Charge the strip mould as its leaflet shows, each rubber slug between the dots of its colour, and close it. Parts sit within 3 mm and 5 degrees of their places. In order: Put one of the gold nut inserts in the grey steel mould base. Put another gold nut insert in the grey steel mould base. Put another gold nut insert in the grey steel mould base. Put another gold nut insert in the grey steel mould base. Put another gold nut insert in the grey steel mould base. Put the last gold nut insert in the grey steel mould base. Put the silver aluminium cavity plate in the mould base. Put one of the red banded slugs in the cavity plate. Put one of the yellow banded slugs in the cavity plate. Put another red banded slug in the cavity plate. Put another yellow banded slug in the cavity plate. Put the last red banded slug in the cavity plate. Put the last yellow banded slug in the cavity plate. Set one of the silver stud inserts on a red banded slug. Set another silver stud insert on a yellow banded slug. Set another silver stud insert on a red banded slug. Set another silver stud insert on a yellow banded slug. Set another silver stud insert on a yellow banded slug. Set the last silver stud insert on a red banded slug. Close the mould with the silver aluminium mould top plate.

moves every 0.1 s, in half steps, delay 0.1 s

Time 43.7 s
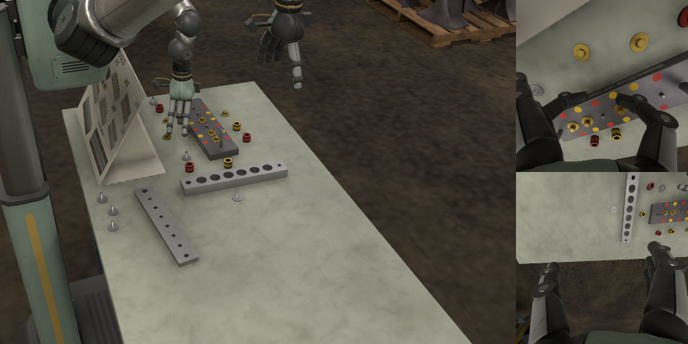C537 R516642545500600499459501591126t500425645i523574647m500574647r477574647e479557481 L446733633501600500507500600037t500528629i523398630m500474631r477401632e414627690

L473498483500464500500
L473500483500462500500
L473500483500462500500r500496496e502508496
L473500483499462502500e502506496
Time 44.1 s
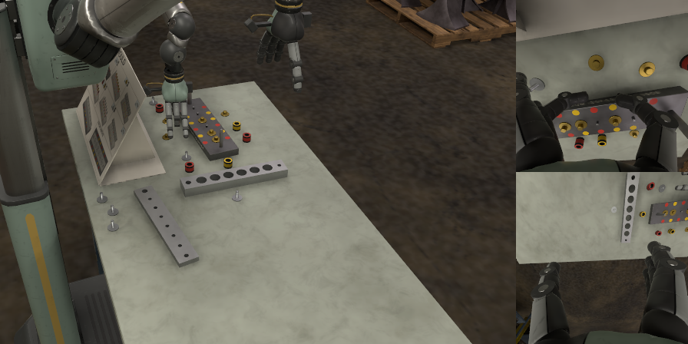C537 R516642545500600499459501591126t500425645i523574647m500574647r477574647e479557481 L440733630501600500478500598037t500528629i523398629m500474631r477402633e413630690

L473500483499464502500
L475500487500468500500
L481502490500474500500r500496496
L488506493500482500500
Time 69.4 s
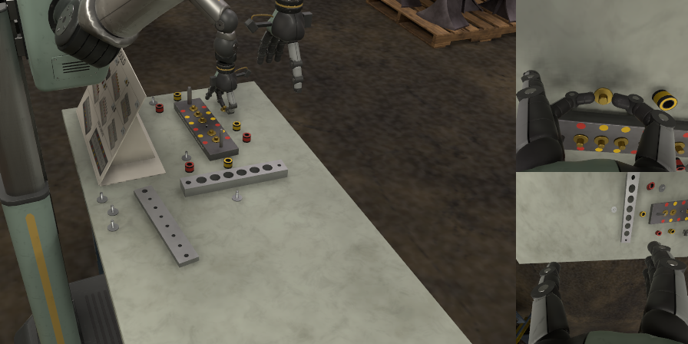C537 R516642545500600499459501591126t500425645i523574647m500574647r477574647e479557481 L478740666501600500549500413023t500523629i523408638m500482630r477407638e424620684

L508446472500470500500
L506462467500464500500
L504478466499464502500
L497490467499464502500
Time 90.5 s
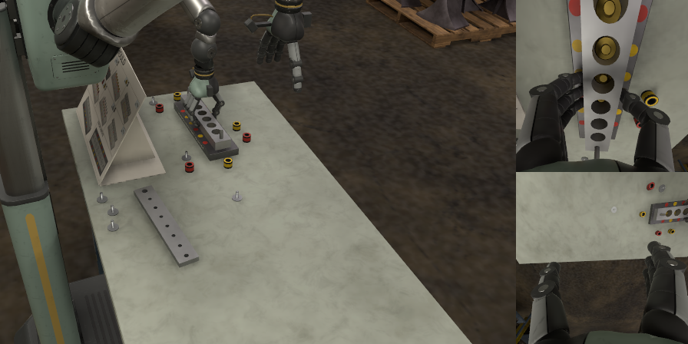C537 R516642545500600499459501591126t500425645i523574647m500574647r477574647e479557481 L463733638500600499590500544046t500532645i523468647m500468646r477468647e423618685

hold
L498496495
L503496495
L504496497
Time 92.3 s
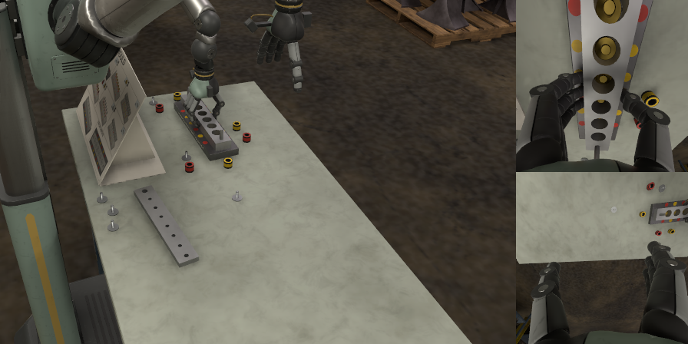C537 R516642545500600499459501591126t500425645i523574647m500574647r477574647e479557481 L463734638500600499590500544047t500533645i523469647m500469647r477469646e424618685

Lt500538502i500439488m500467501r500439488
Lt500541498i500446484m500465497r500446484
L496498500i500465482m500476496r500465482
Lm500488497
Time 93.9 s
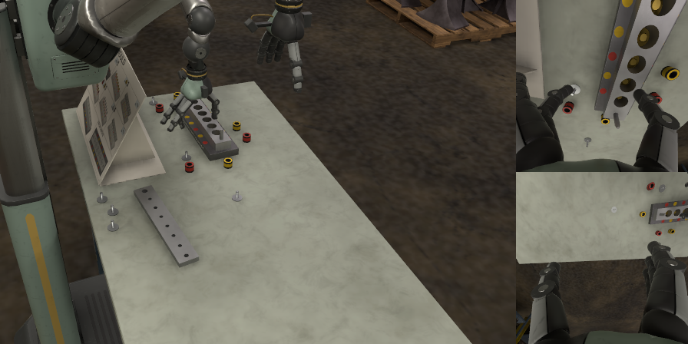C537 R516642545500600499459501591126t500425645i523574647m500574647r477574647e479557481 L459723616501600500582500557091t500558645i523397629m500449647r477397629e434616675

L483510405500480500500t500492499m500511489
L485518408500480500500t500492499m500510487
L489524422500482500500t500491496m500510491
L494524443500486500500t500490493m500504495
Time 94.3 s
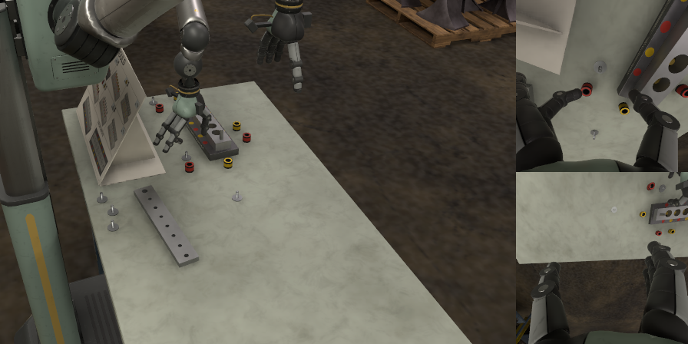C537 R516642545500600499459501591126t500425645i523574647m500574647r477574647e479557481 L455726594501600500572499569067t500549644i523397629m500465635r477397629e444623659

L497522462500490500500t500490490m500504499
L501520478t500491487m500504499
L501516489498498499500t500491491m500504500
L501512494t500492496m500501500
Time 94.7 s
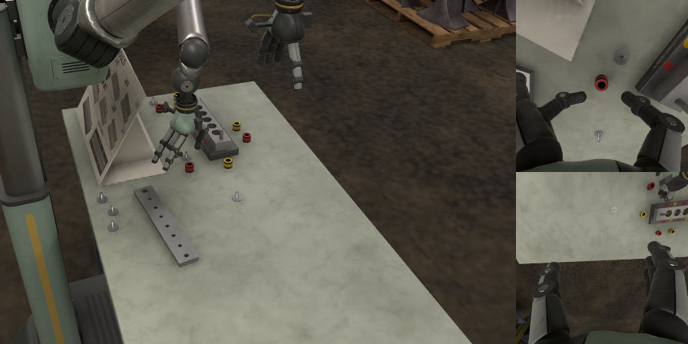C537 R516642545500600499459500591126t500425645i523574647m500574647r477574647e479557481 L455731585500600501566499575047t500536634i523397629m500472631r477397629e447628650

L501508498t500500504i500501502m500507498r500502502
Lt500505503i500500501m500501500r500500501
Lt500502499
Lt500498497
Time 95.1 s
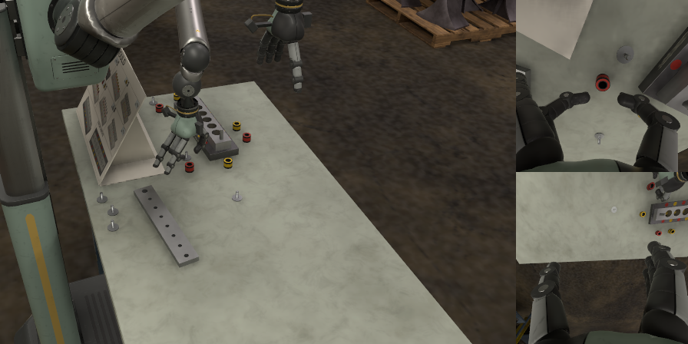C537 R516642545500600499459500591126t500425645i523574647m500574647r477574647e479557481 L456733584500600500566500575039t500532632i523397629m500476630r477398629e447630649

hold
Lt500497499i500499499m500499500
Lt500496499
L496500503t500497500i500498498
hold
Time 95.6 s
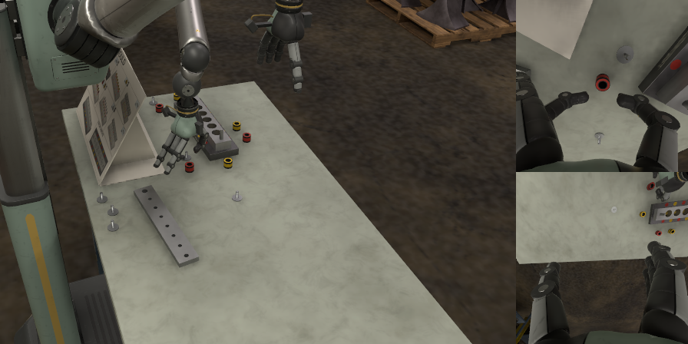C537 R516642545500600499459500591126t500425645i523574647m500574647r477574647e479557481 L456733584500600500566500575038t500530629i523399631m500474631r477398629e447630649

hold
L497498501
hold
L497502501
L497522501
L495540502
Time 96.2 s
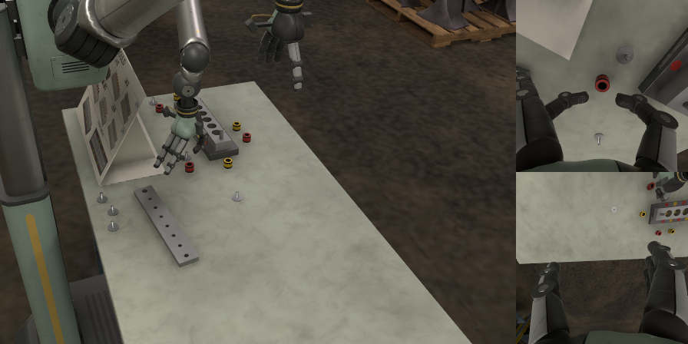C537 R516642545500600499459500591126t500425645i523574647m500574647r477574647e479557481 L456734584501600500566500575036t500528629i523399631m500474631r477398629e447630649

L495538502
L497524501500500500500
hold
L497502501
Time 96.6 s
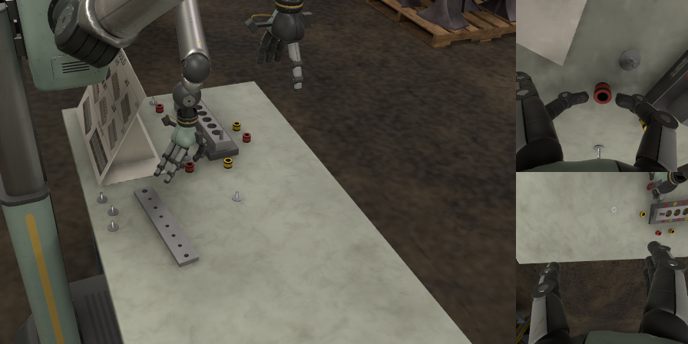C537 R516642545500600499459500591126t500425645i523574647m500574647r477574647e479557481 L456741584500600500566500575036t500528629i523399631m500474631r477398629e446635648

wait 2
Lt500499500i500498498m500502500
Lt500496500m500505500
hold
Lt500496500m500505500
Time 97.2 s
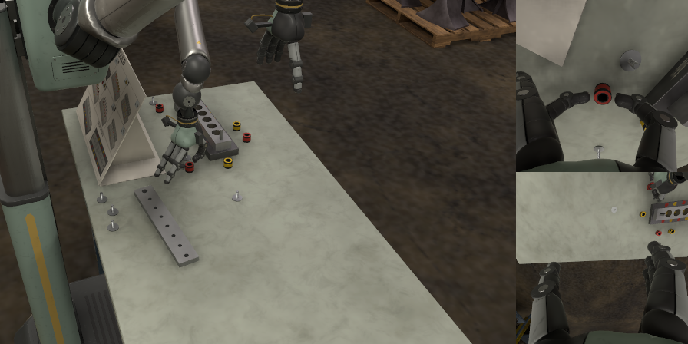C537 R516642545500600499459500591126t500425645i523574647m500574647r477574647e479557481 L456742584500600500566500575032t500526629i523400631m500477631r477398629e446635648

Lt500497500m500505500
Lt500497500m500505500
Lt500497499m500505500
Lt500496499m500505500
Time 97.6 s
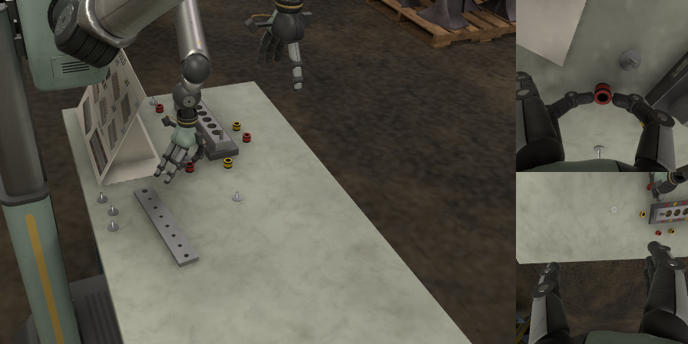C537 R516642545500600499459500591126t500425645i523574647m500574647r477574647e479557481 L456742584500600500566500575023t500523629i523400632m500483631r477398629e446635648

Lt500496500m500501500
Lt500500499i500498498m500502498
Lt500498498i500501500m500506497r500504503
Li500503502r500506505
Lt500497498i500503503r500506505
Lt500496498i500502502m500506498r500506505
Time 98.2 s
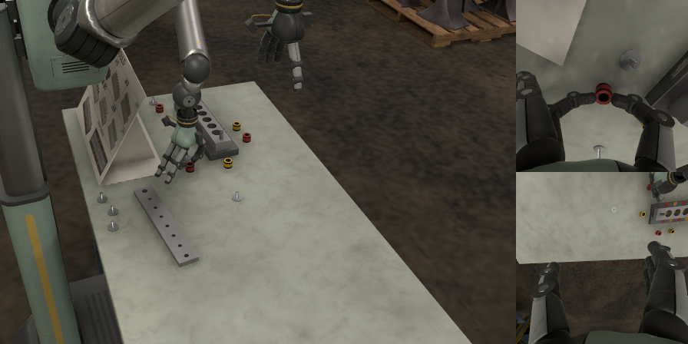C537 R516642545500600499459500591126t500425645i523574647m500574647r477574647e479557481 L456741584500600500566500575019t500522629i523404635m500485630r477401632e446635648

Li500502501r500506505
Lt500496499i500503502r500507505
Lm500505499r500503502
L497498501
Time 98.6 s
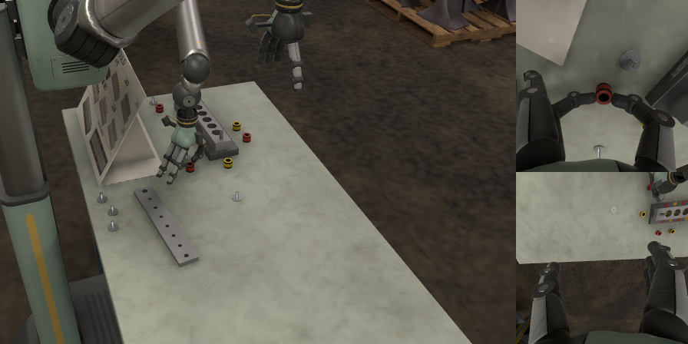C537 R516642545500600499459500591126t500425645i523574647m500574647r477574647e479557481 L456741584500600500566500575019t500522629i523410639m500485630r477408638e446635648

L497490501i500496497m500505498r500501500
L498476504
L500456513500502500500i500496497m500506497r500503502
L502442530500504500500t500495498i500498498m500507497r500506503e500452530
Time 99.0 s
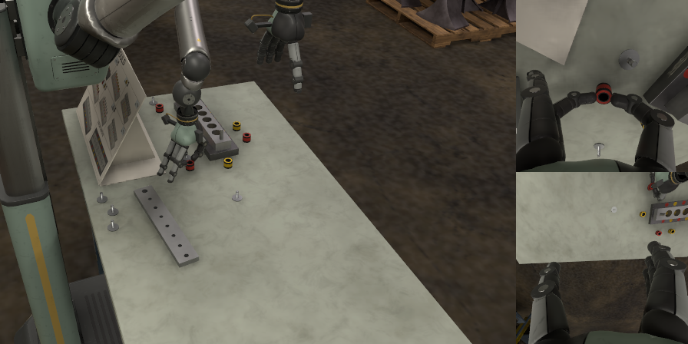C537 R516642545500600499459500591126t500425645i523574647m500574647r477574647e479557481 L456740584500600500566500575019t500521629i523411640m500485631r477410639e446634649

L506438557500506500500
L510444583500508500500i500499499r500506503
L515456599500510500500r500506503
L515468603500510500500
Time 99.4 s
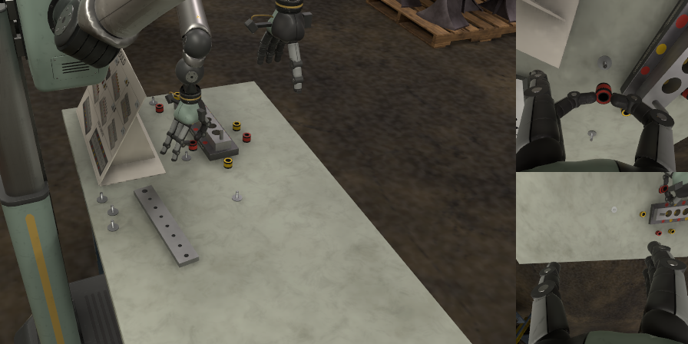C537 R516642545500600500459500591126t500425645i523574647m500574647r477574647e479557481 L458727596500600500569500572019t500521629i523414642m500485631r477417642e443623660

L514474605500510500500
L515478603500510500500
L515484601502510501500
L513494591502510501500e460478542
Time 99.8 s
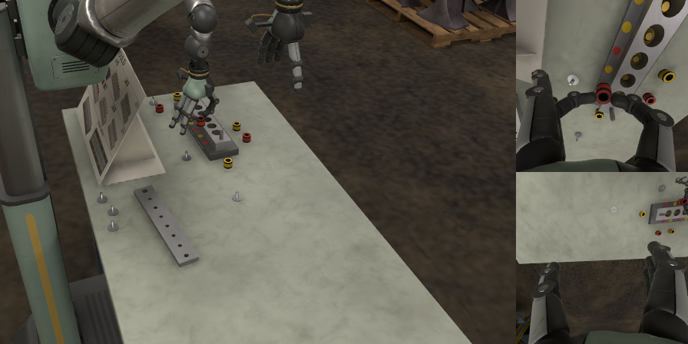C537 R516642545500600499459500591126t500425645i523574647m500574647r477574647e479557481 L461721616500600500574500567018t500521629i523415643m500485631r477421645e432615677

L511510565
L507522538500502500500
L500526516
L500518504
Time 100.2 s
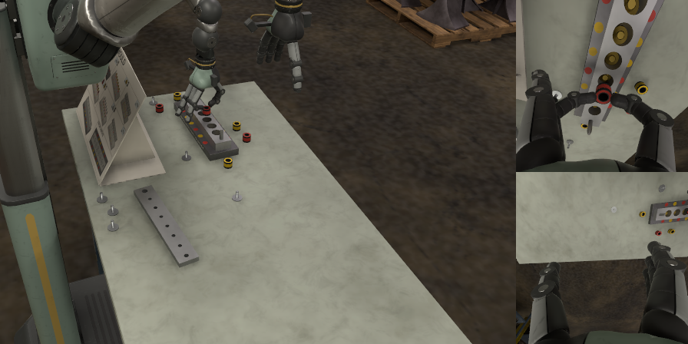C537 R516642545500600499459501591126t500425645i523574647m500574647r477574647e479557481 L464723633500600500578500563018t500521629i523415643m500485631r477421645e426613683

L498510499
hold
hold
hold
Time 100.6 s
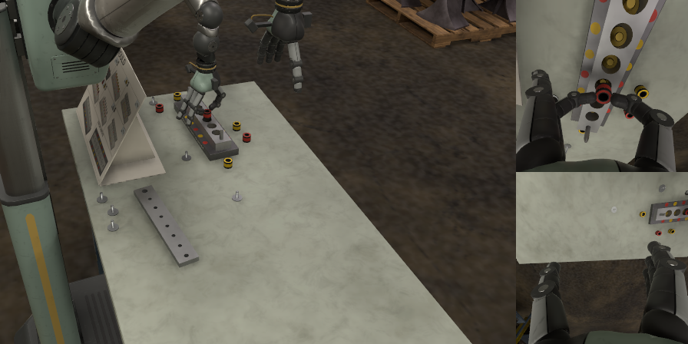C537 R516642545500600499459501591126t500425645i523574647m500574647r477574647e479557481 L464725634500600500578500563018t500521629i523415643m500485631r477421645e426615683

hold
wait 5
L497504501
L497512501
L497518501i500496497m500508496r500501500
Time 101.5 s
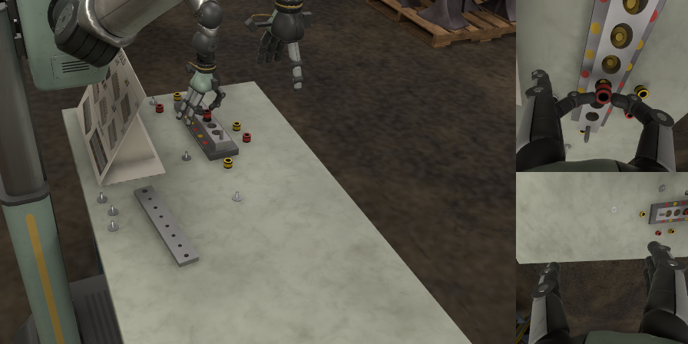C537 R516642545500600499459501591126t500425645i523574647m500574647r477574647e479557481 L464725634500600500578500563018t500521629i523415643m500485631r477421645e426615683

L497522501
L498524499
L498520499
L498512499
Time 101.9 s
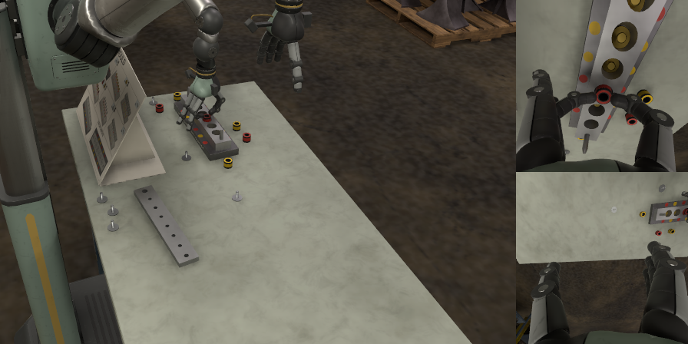C537 R516642545500600499459501591126t500425645i523574647m500574647r477574647e479557481 L464730634500600500578500563018t500521629i523416643m500485631r477423645e426619682

hold
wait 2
L497498501
Lt500497499i500496498m500506497
Lt500499500i500499499m500502499
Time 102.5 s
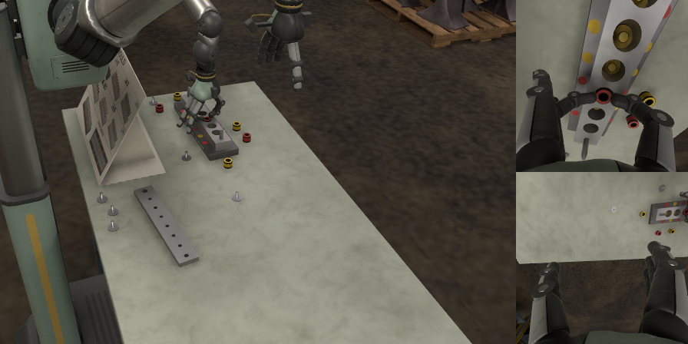C537 R516642545500600499459501591126t500425645i523574647m500574647r477574647e479557481 L464732634500600500578500563018t500521629i523416643m500485631r477423645e426620682

L498496499t500501500i500501500m500499500
hold
Lt500501500i500503502m500498500
Lt500503500i500495498m500495500r500491495
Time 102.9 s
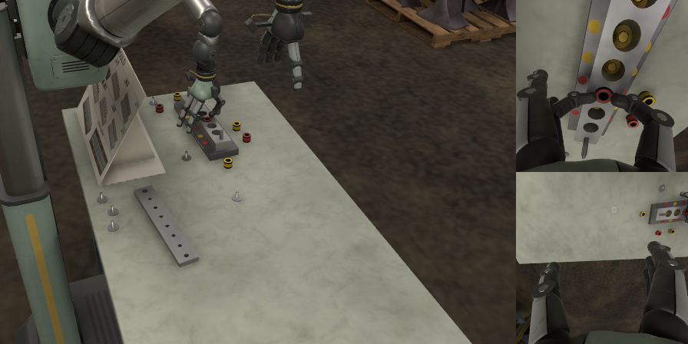C537 R516642545500600499459501591126t500425645i523574647m500574647r477574647e479557481 L464732634500600500578500563019t500521629i523417643m500485631r477423645e426619682

L497496501t500506500i500487492m500492500r500486493
L497482501500498500500t500507500i500490493m500491500r500482490
L501470503500494500500t500505500i500488491r500488492
L506470506500484500500t500502500r500490492
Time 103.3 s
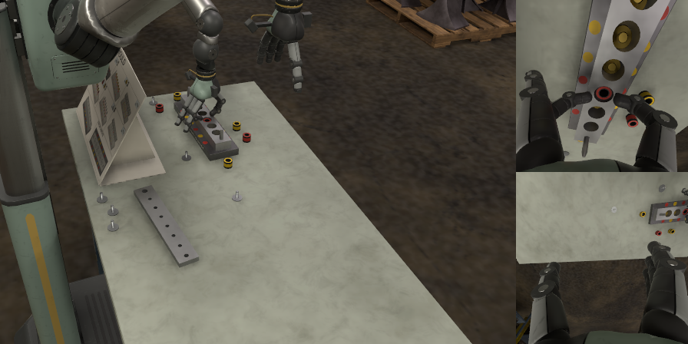C537 R516642545500600499459501591126t500425645i523574647m500574647r477574647e479557481 L464731634500600500578500563031t500526629i523409639m500477631r477409638e426619683

L509478509500472500500i500494495r500493494
L511486513500466500500i500496496
L511492513500464500500i500496496e500500500
L512496511500464500500e504498497
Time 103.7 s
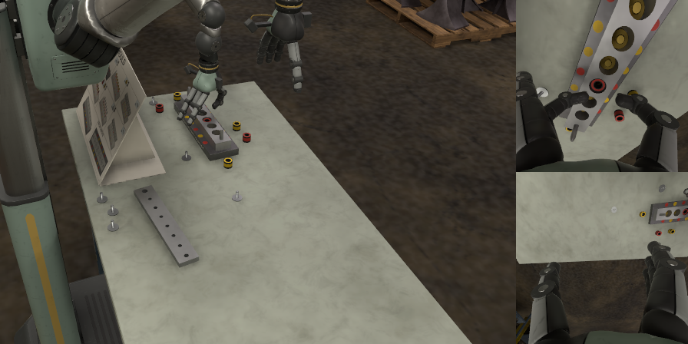C537 R516642545500600499459501591126t500425645i523574647m500574647r477574647e479557481 L467726636500600500565500576037t500528629i523402633m500474631r477399630e425617684

L512496511500464500500r500499499
L512496511500464500500
L511496513501464498500
L511498513501464498500
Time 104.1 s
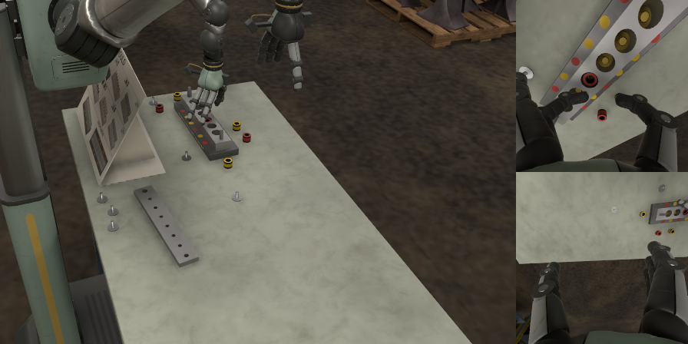C537 R516642545500600499459501591126t500425645i523574647m500574647r477574647e479557481 L470725638500600500541500591037t500528629i523398629m500474631r477398629e425617684

L511500513500464500500
L512500511498464499500
L512498511500464500500
L512500511500466500500
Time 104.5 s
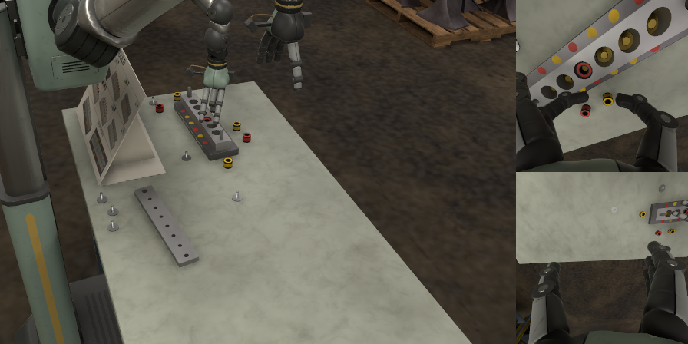C537 R516642545500600499459501591126t500425645i523574647m500574647r477574647e479557481 L473725641500600500515500599037t500528629i523398629m500474631r477398629e424619684

L511500508500466500500
L511500508500464500500
L512500507501464498500
L512500507501464498500e506504494
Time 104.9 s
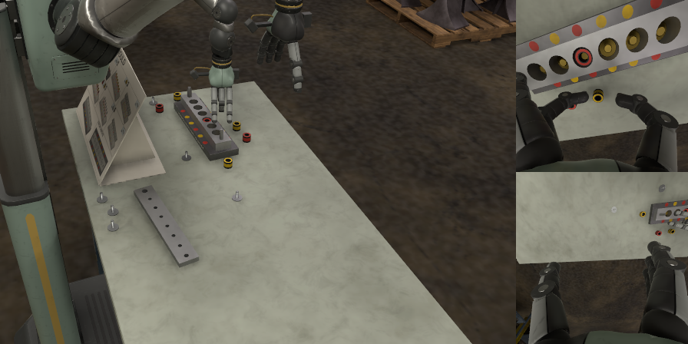C537 R516642545500600499459501591126t500425645i523574647m500574647r477574647e479557481 L476725643500600500488500599037t500528629i523398629m500474631r477398629e425621684

L511502506500464500500e506504494
L512502504500464500500e509506491
L512504502500466500500
L513502500500466500500
